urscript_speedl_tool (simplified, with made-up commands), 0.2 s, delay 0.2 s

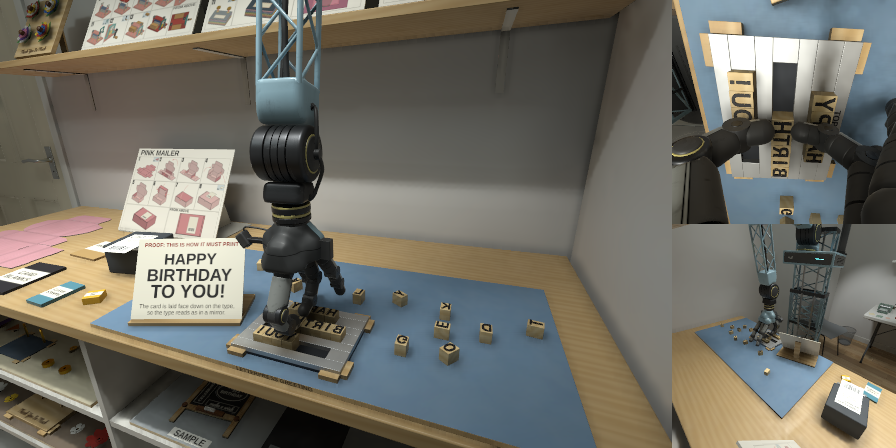R -74 335 503, -1 100 0, 37 0 93, 16, tips 0 -22 158, 30 113 166, 0 17 161, -30 113 166. Camera 374, -1 31 95, 100 3 0

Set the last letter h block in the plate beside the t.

speedl(in_tool([0.000, 0.000, 0.000, 0.00, 0.00, 0.00]), a=5)
rq_move(221)
set_thumb([0.000, -0.006, 0.000])
set_index([0.000, 0.000, 0.000])
set_middle([0.000, 0.006, 0.000])
set_ring([0.000, 0.000, 0.000])
